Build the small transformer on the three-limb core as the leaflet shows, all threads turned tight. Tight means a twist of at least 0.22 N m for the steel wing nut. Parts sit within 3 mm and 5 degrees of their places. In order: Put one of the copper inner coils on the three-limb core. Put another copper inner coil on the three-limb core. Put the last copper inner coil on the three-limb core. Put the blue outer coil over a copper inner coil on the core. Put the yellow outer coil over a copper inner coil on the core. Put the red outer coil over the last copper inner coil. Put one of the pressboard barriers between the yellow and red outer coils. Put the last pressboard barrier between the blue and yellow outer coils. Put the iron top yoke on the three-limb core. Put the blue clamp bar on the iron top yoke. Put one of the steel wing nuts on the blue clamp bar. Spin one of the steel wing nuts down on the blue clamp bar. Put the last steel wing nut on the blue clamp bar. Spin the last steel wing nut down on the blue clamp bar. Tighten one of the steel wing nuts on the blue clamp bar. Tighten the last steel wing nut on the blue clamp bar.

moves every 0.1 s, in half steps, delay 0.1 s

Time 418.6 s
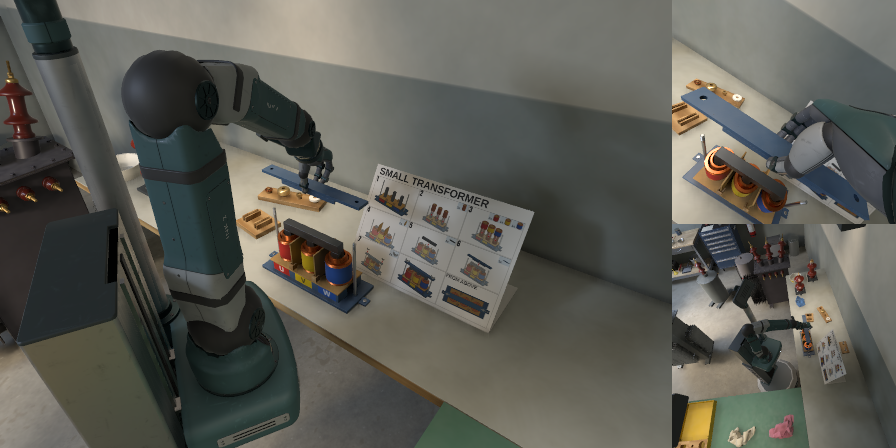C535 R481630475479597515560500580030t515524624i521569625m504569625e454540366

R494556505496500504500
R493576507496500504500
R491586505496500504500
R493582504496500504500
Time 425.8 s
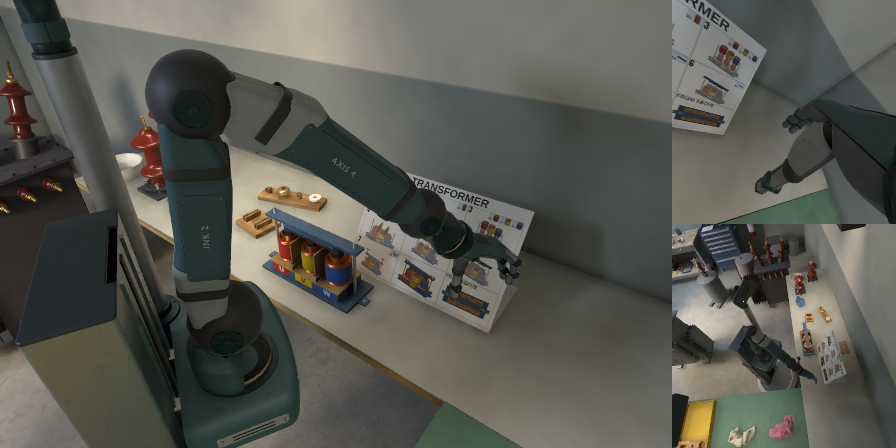C535 R563641390514599496595487528088t515495624i521598626m504598625e459540366

R514492375489520497500
R510492376489518497500
R503494377489518497500
R495494381489518497500
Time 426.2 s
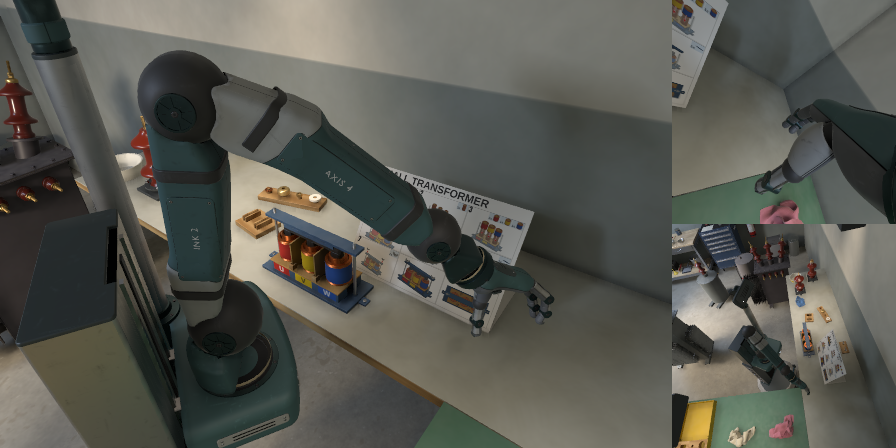C535 R566639369516598489598486517088t515495624i521598626m504598625e458540365

R493494402490514498500
R491496429492510500500
R496498460
hold
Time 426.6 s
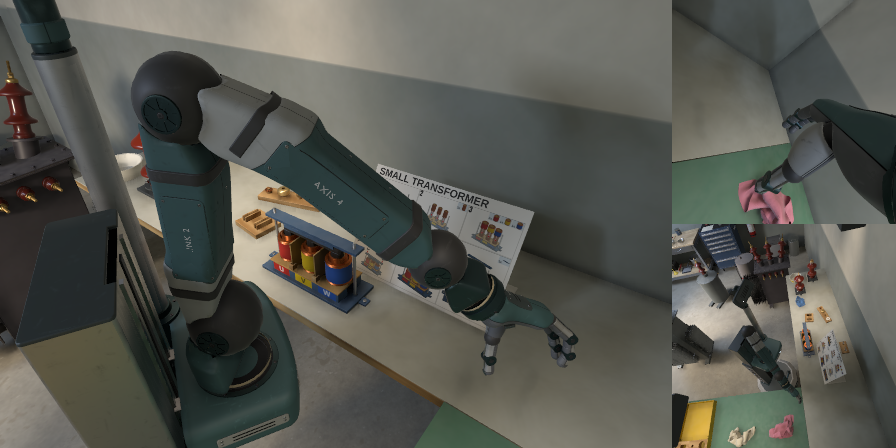C535 R565638350515597481599486507088t515495624i521598626m504598625e457540365

R499500493
hold
hold
hold
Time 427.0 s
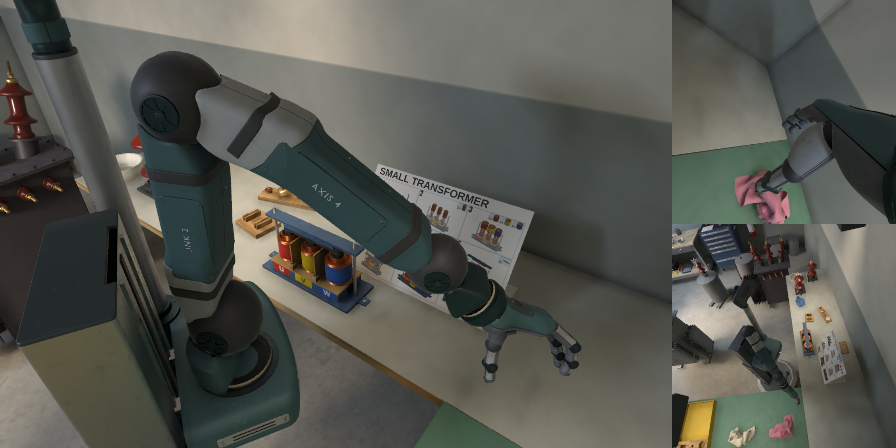C535 R564638347515597480599486507088t515495624i521598626m504598625e457540364

hold
R501500499
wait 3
B500500501
B500500504
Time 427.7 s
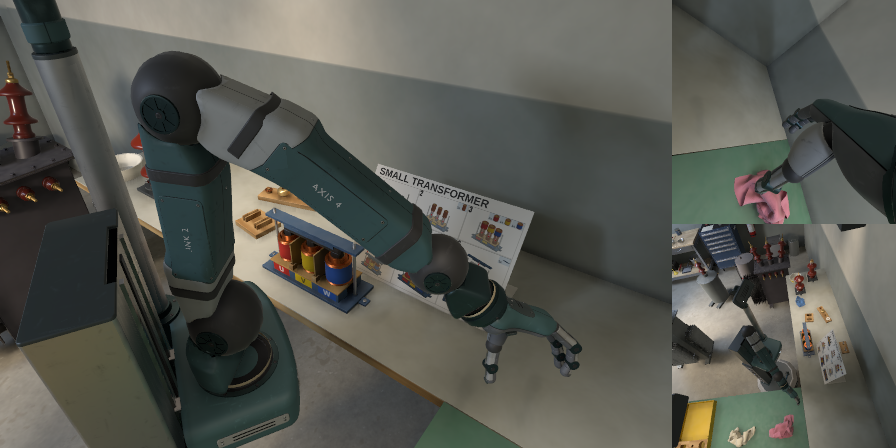C535 R564638347515597480599486507088t515495624i521598626m504598625e457540364

B500500509
B500500515
B500500520
R500500500 B500500525
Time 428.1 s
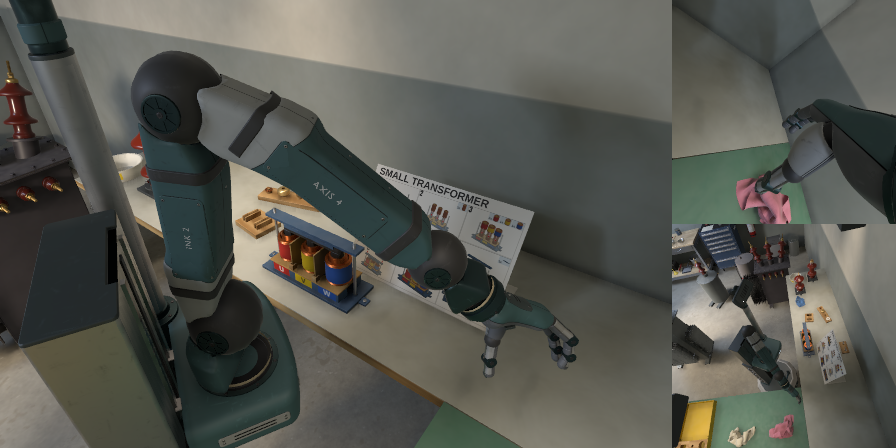C535 R565638351516597480599486510088t515495624i521598626m504598625e457540365

B500500530
B500500535
B500500539
R499500501 B500500544
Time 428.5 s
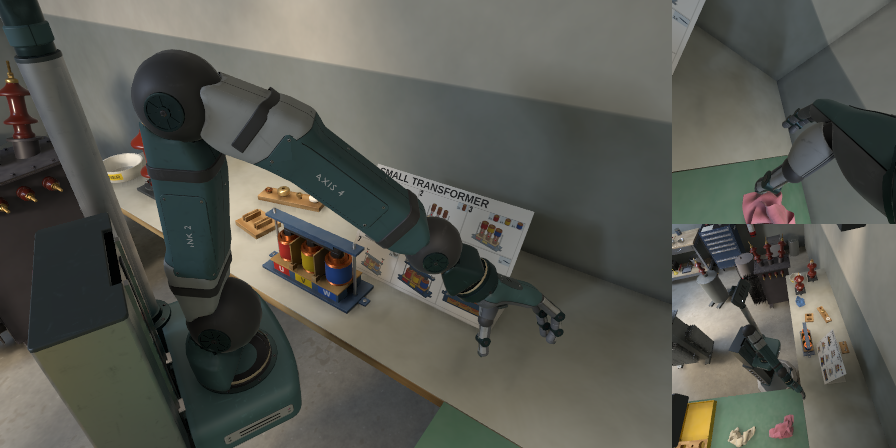C535 R565638362517597482597486518088t515495624i521598626m504598625e456540366

B500500548
B500500552
B500500557
R501500501 B500500561
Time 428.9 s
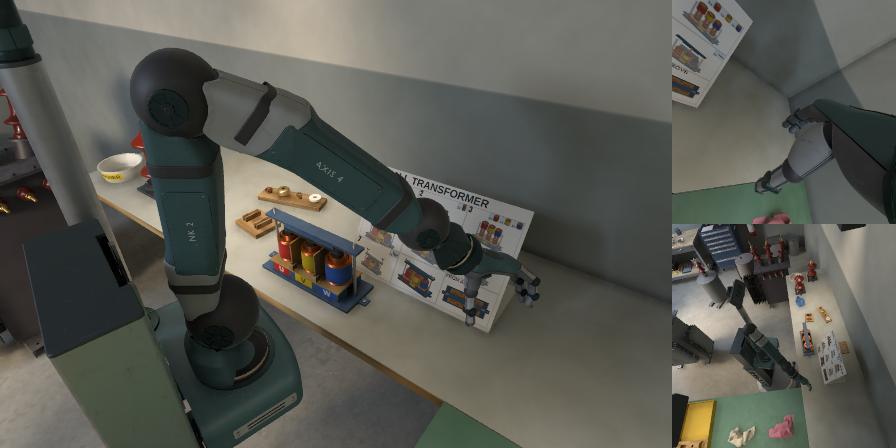C535 R563638380520597484594486532088t515495624i521598626m504598625e455540368

B500500564
B500500567
B500500571
B500500574
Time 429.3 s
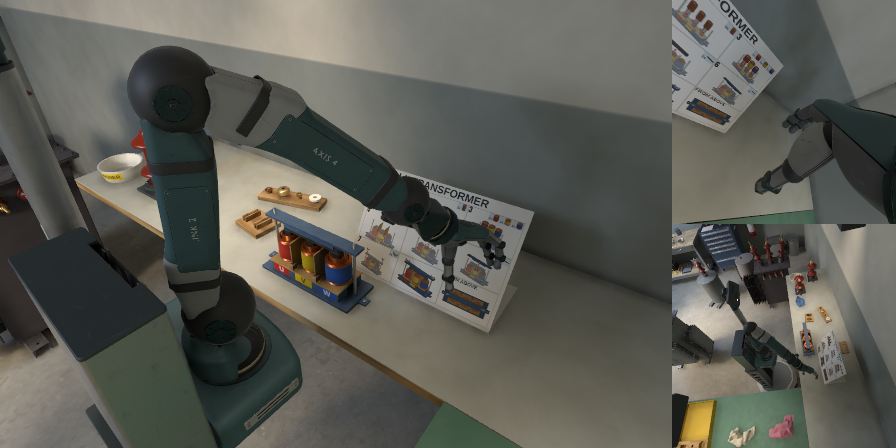C535 R556638406522597489585486551088t515495624i521598626m504598625e452540372

B500500577
B500500580
B500500583
B500500584
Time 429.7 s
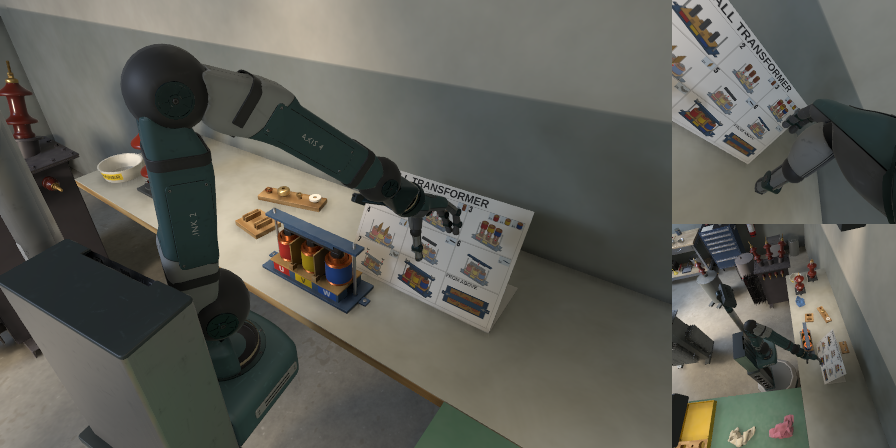C535 R542638432524597494571486569088t515495624i521598626m504598625e449540374

B500500585
B500500587
B500500589
B500500590
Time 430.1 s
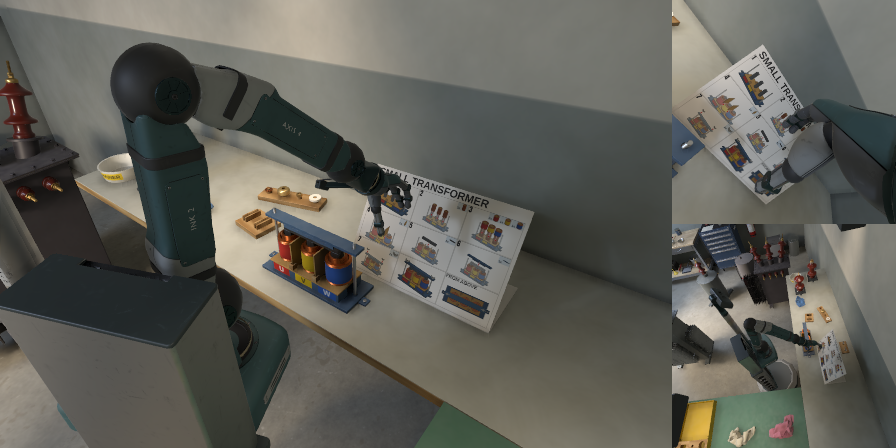C535 R521638455525597501551486585088t515495624i521598626m504598625e445540376

B501500591
B501500592
R499500501 B500500592
B499500592
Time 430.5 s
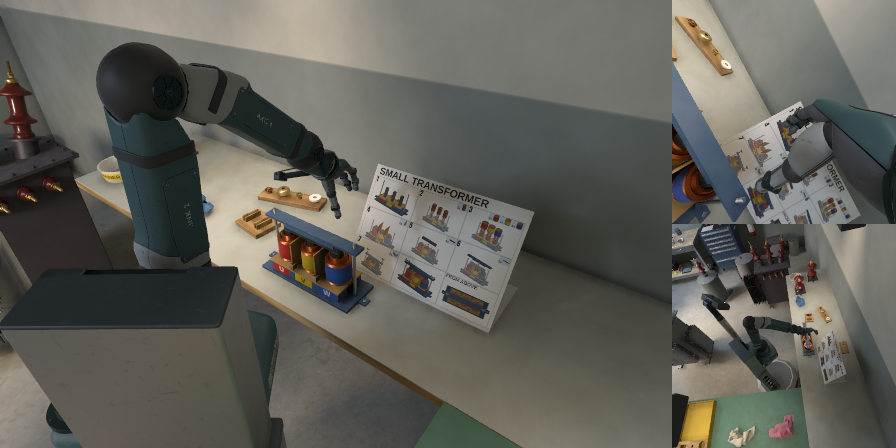C535 R493638473524597507527486595088t515495624i521598626m504598625e440540378

R499500499 B500500591
B500500590
B500500589
B500500588
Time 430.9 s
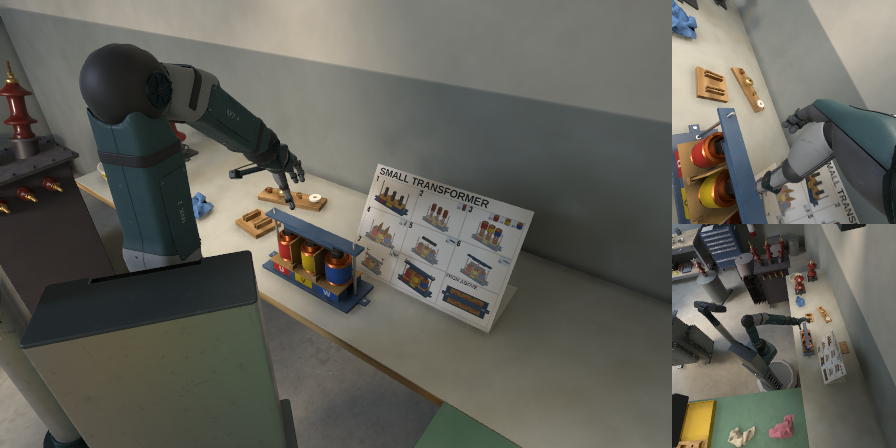C535 R466638482522597512505486599088t515495624i521598626m504598625e437540377

B500500586
B500500584
B500500583
B500500580
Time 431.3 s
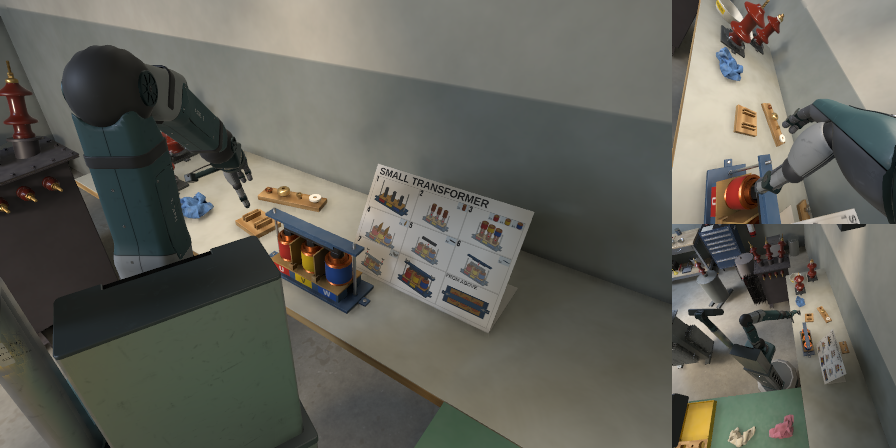C535 R431638485517597518478486596088t515495624i521598626m504598625e431540376

B500500577
B500500574
B500500571
R500500500 B500500568
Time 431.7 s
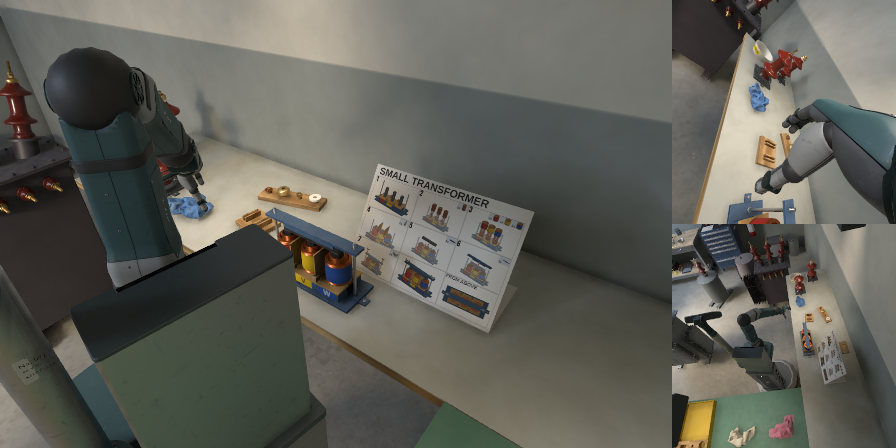C535 R407638481514597521459486590088t515495624i521598626m504598625e429540374

B500500564
B500500561
B500500556
B500500552
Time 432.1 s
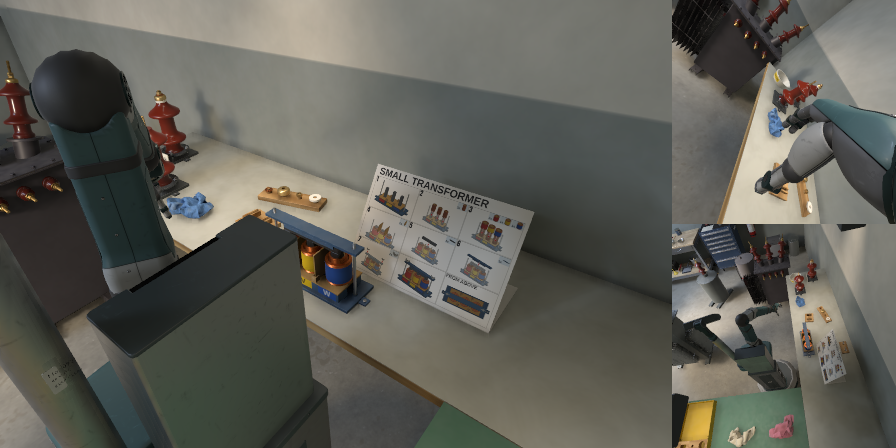C535 R385638473510597523444486581088t515495624i521598626m504598625e426540372

R501500501 B500499548
B500499544
B500499539
B500499534
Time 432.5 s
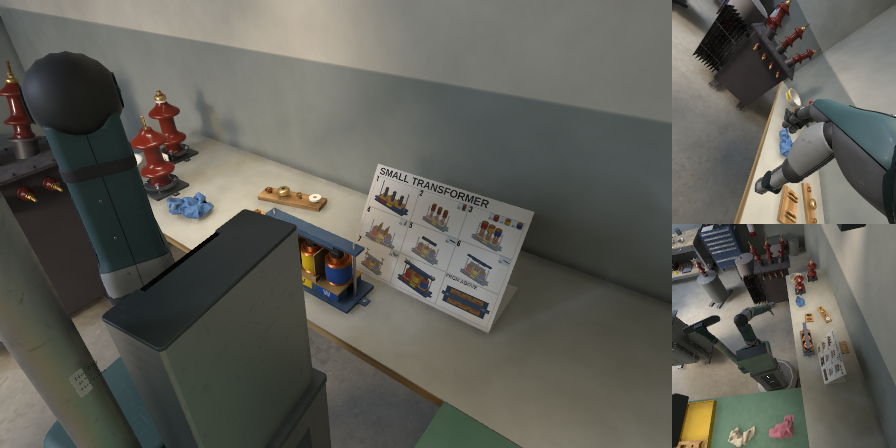C535 R371638465506597524433486573088t515495624i521598626m504598625e425540370

B500499530
B500499525
B500499520
B500499514
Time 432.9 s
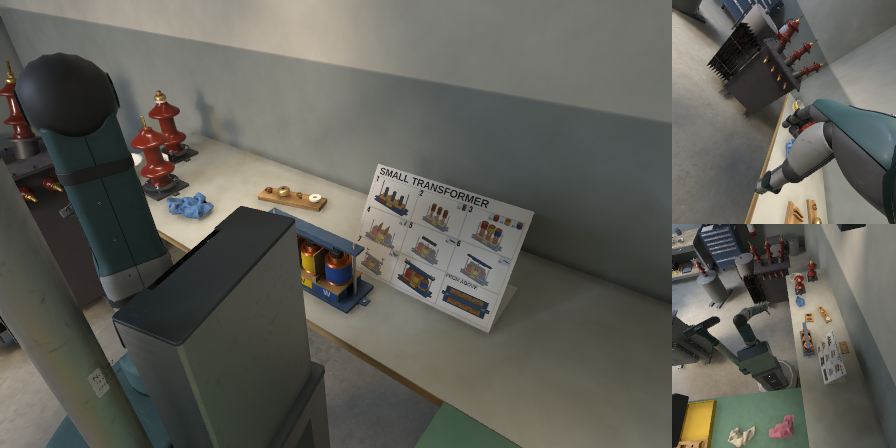C535 R362638458504597525427486567088t515495624i521598626m504598625e424540369

R501500501 B501499509
B501499504
B503499500
B507499494
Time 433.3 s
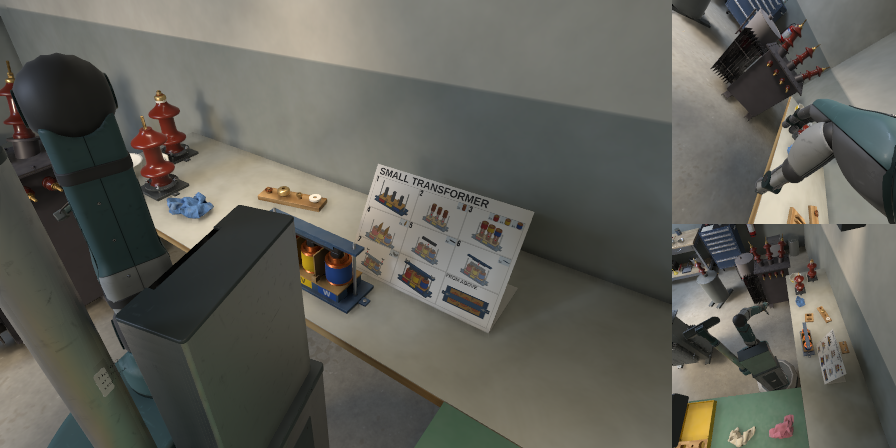C535 R360638457504597525426486566088t515495624i521598626m504598625e423540368

B514499487
B522499482
B529499479
R499500501500500500500 B535499476
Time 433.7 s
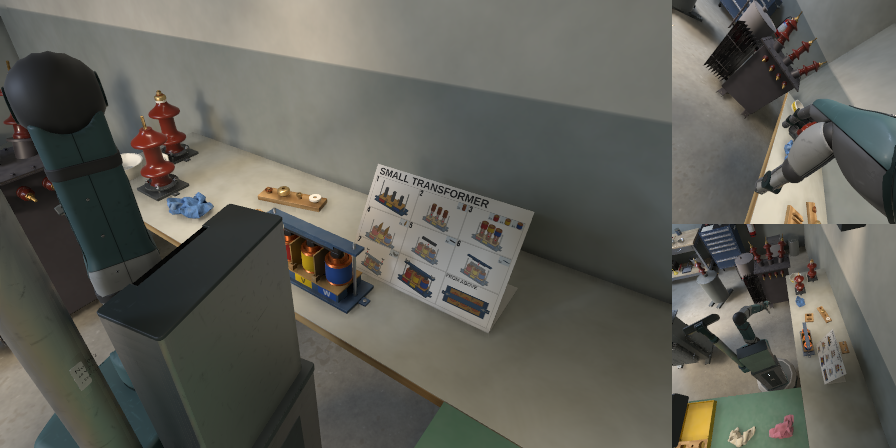C535 R359638464505597525429486569088t515495624i521598626m504598625e419540371

B540499470
R501500501 B546498464
B552498459
B557498455
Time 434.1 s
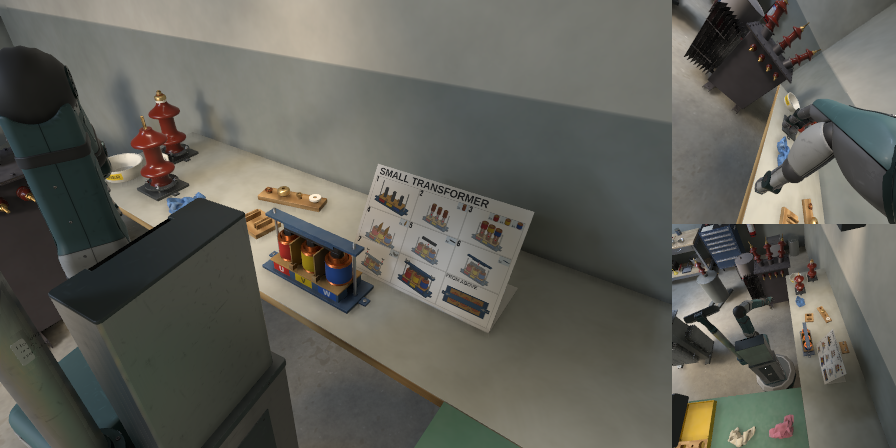C535 R355638479508597524437486576088t515495624i521598626m504598625e405540380

B561498451
B565497445
B568497442
B571496439
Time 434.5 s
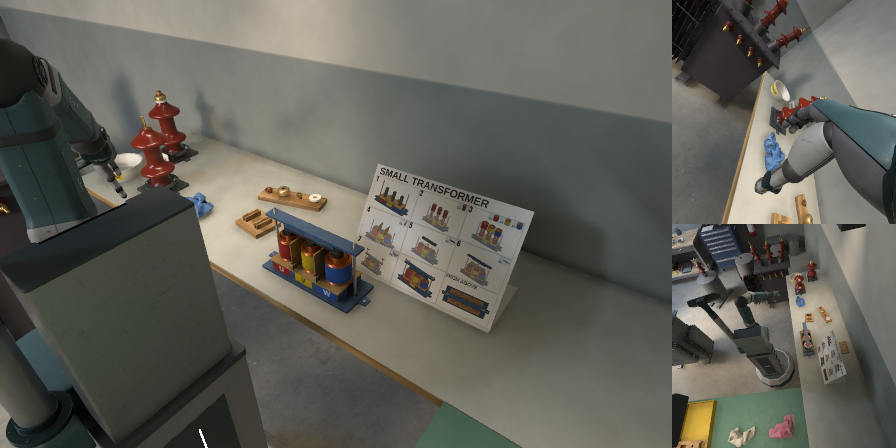C535 R351638503511597523449486585088t515495624i521598626m504598625e387540396

B573496438
B574496436
B576495435
R501500501500502500500 B576495434
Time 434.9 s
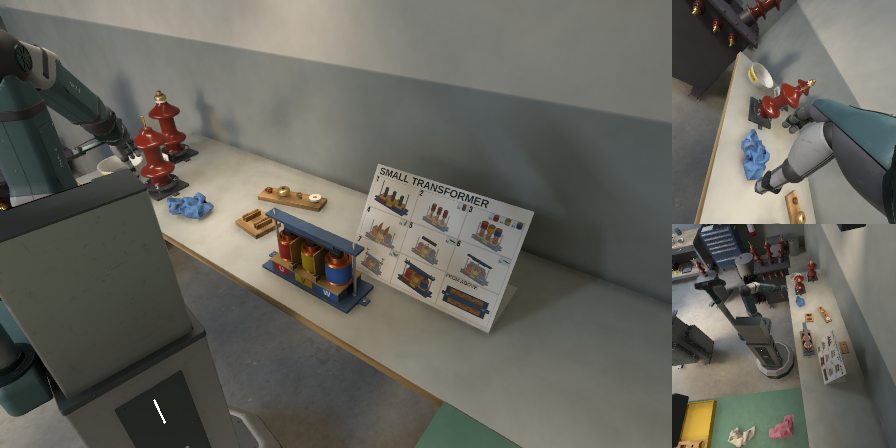C535 R352638535516597520468486594088t515495624i521598626m504598625e363540426

B576495435
B575496437
R501500501500500500500 B574496438
B572496439
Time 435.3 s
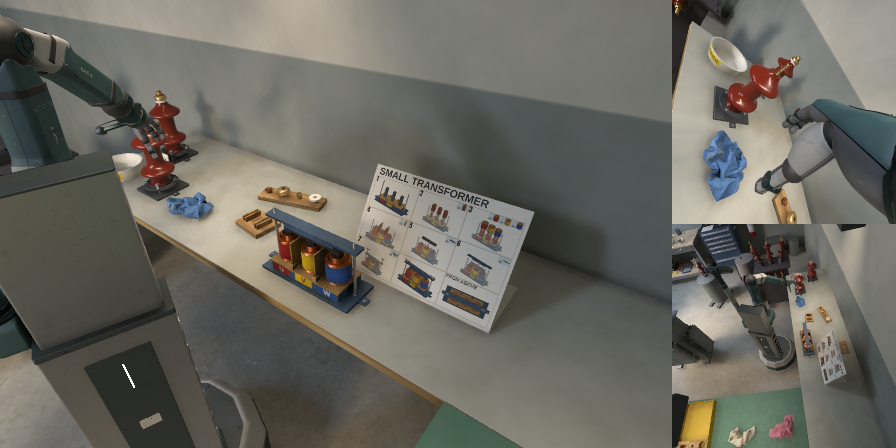C535 R358638560519597517485486598088t515495624i521598626m504598625e353540447

B568496441
B565496444
R501500499 B561497449
B557497453
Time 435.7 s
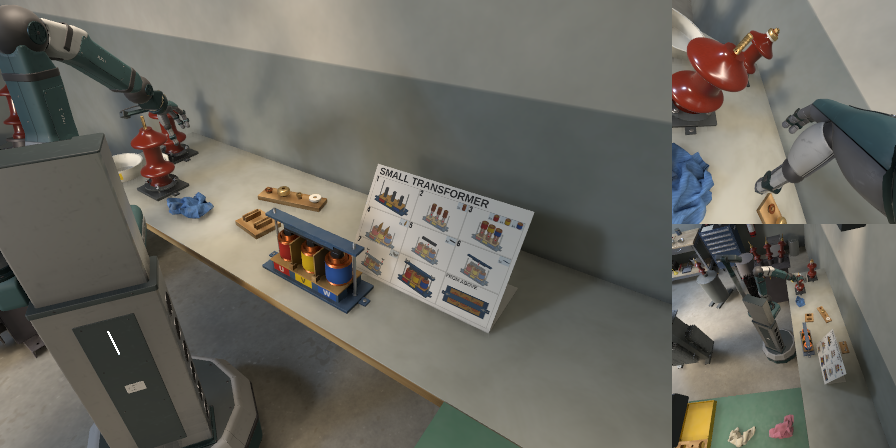C535 R369638584521597513502486599088t515495624i521598626m504598625e344540475

B553497456
B547498460
B542498467
R499498499 B536499472
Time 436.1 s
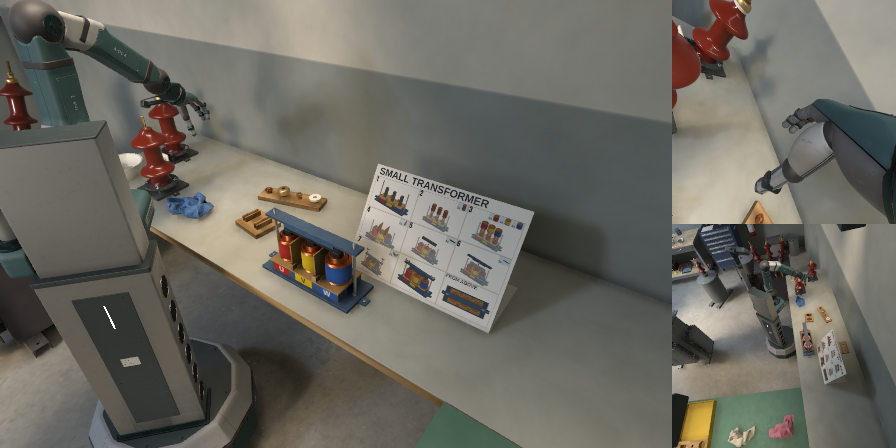C535 R380638601523597510515486598088t515495624i521598626m504598625e340540497

B529499478
B522499484
B516499488
R499500499 B509499493
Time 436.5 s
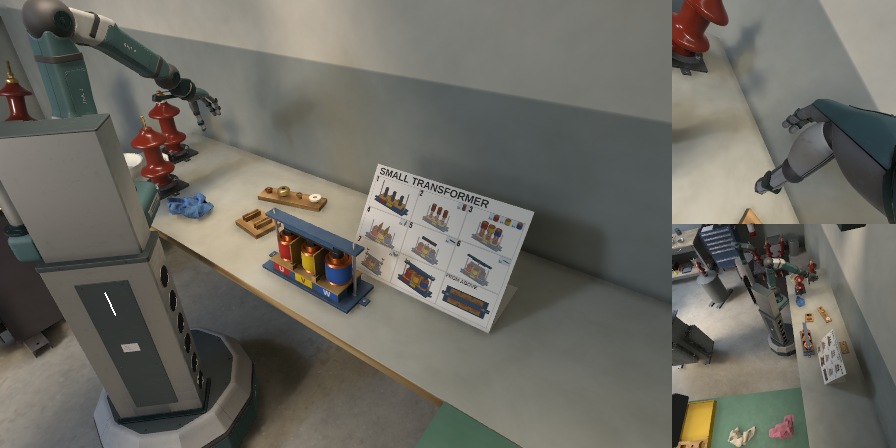C535 R386638610523597509521486597088t515495624i521598626m504598625e340540510

B503500495
B500500487
B500500470
R503500500 B500500452
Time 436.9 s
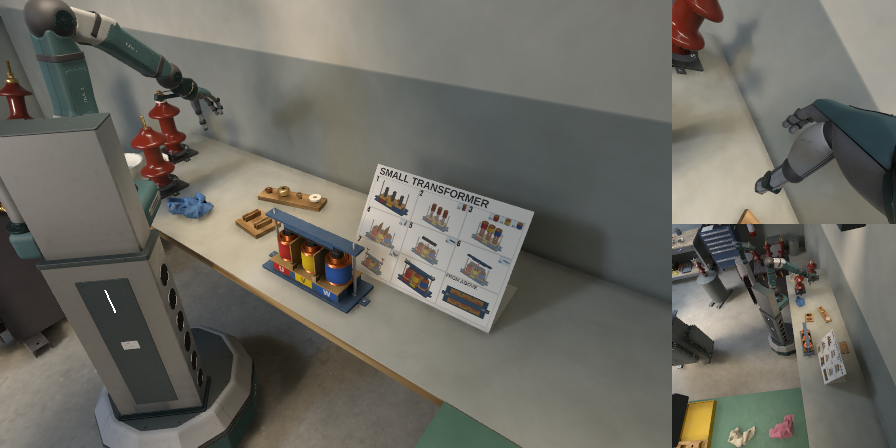C535 R390638609524597508525486596088t515495624i521598626m504598625e340540512

B500500439
B500500431
B500500427
B500499427
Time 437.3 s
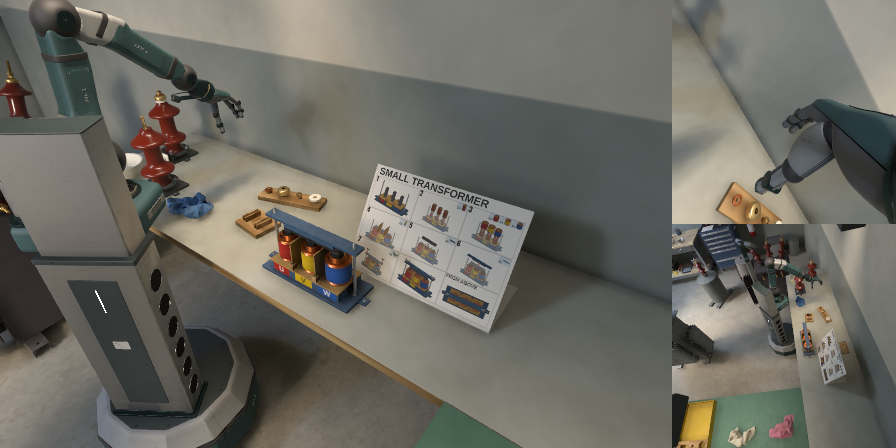C535 R408638599525597504540486591088t515495624i521598626m504598625e343540512

B499499430
B499499439
B499499451
B500499465
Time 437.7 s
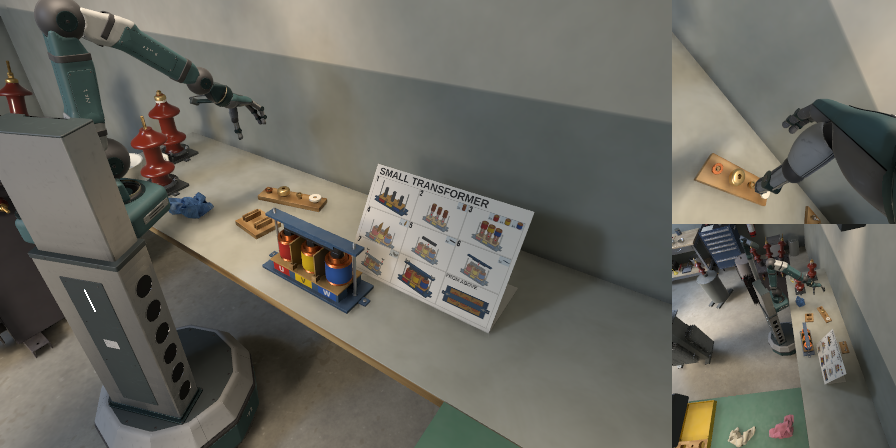C535 R427638585525597499556486581088t515495624i521598626m504598625e346540511

B500499483
R500500500
R499500501
hold
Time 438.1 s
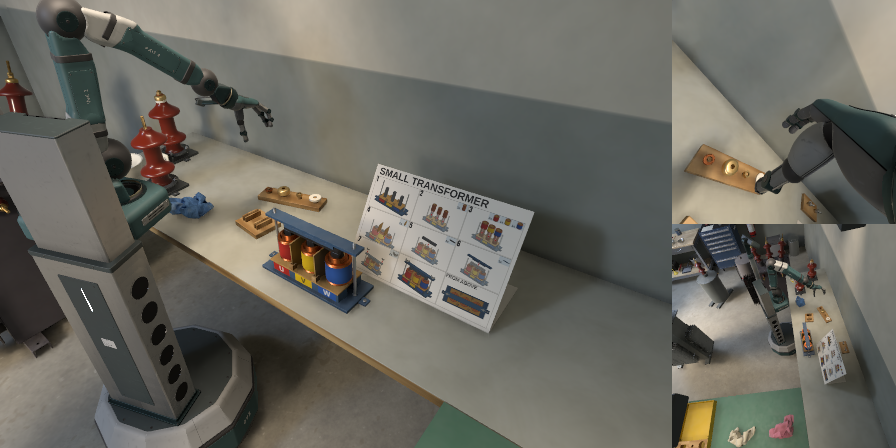C535 R431638581525597498560486579088t515495624i521598626m504598625e347540511

hold
hold
R517508501499500499500 B500500500
R538518503496500496500
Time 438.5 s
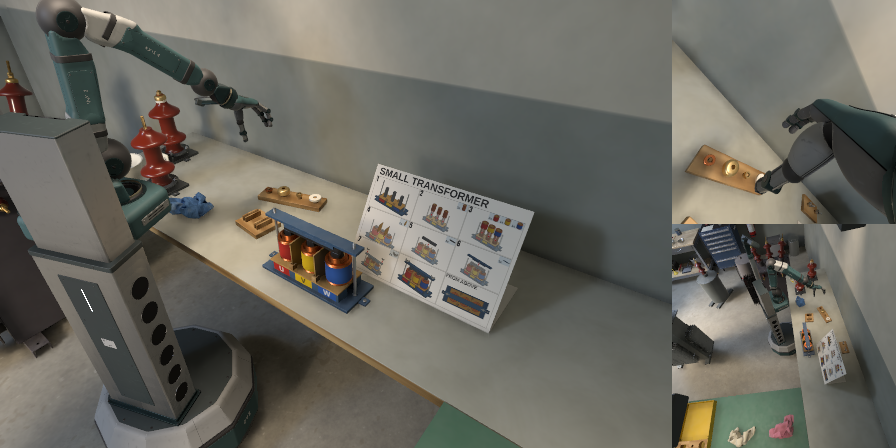C535 R431638581525597498560486579088t515495624i521598626m504598625e347540511

R565532505495498491500
R582540503492498488500
R596544497491498487500
R601546493491500487500
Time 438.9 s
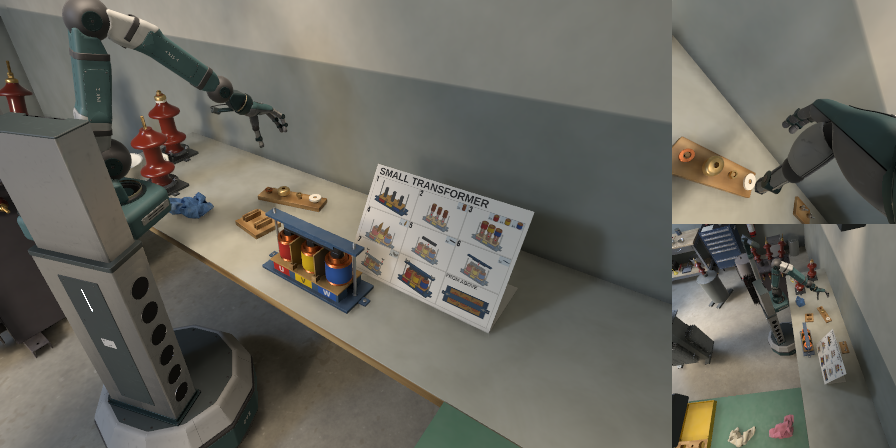C535 R445645582531595494558486580088t515495624i521598626m504598625e357542518

R599546489491500487500
R599544486491500487500
R600544481489500488500
R600546478489500488500
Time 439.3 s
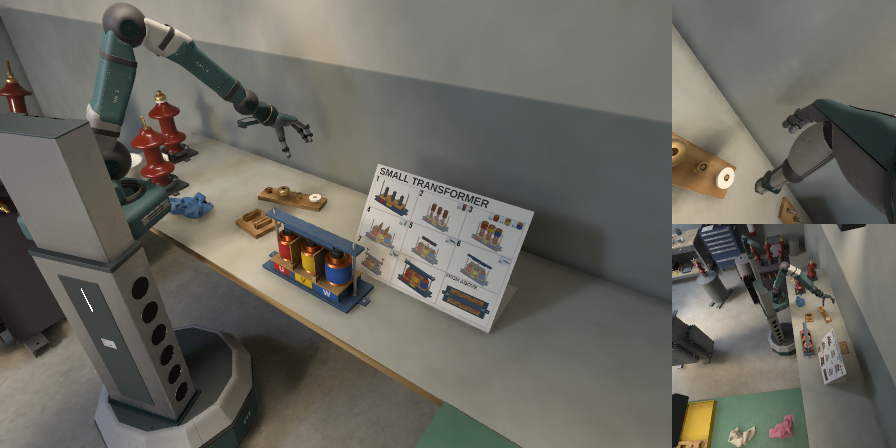C535 R466654579538591487557487581088t515495624i521598626m504598625e374547526

R598544473489500488500
R597542469489500488500
R596542465489500488500
R596542462489500488500
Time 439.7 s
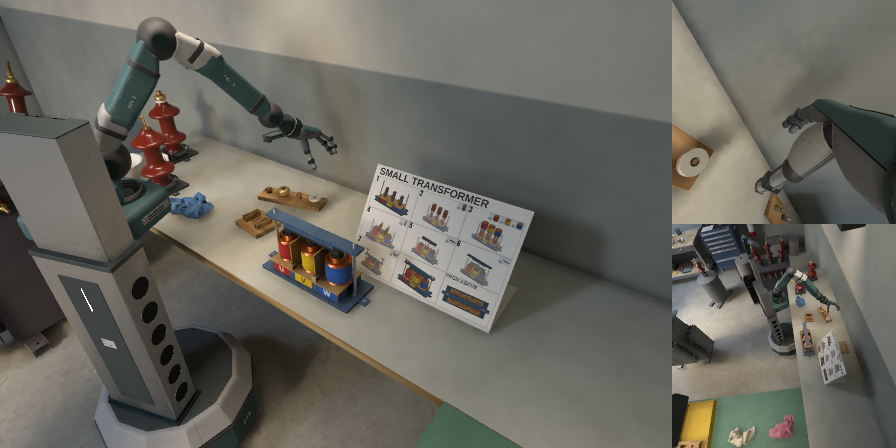C535 R486663574545587480556490582088t515495624i521598626m504598625e389556531

R596542459488500490500
R593542456488500490500
R592542452488500490500
R591542451488500490500
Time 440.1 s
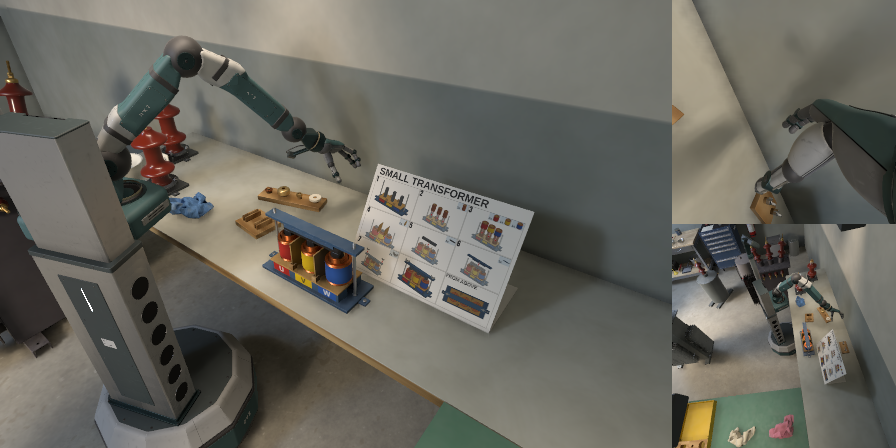C535 R508673564551581472556494583088t515495624i521598626m504598625e406571531

R589540446488502490500
R588540445488502490500
R585538442488502490500
R578536443488502493500
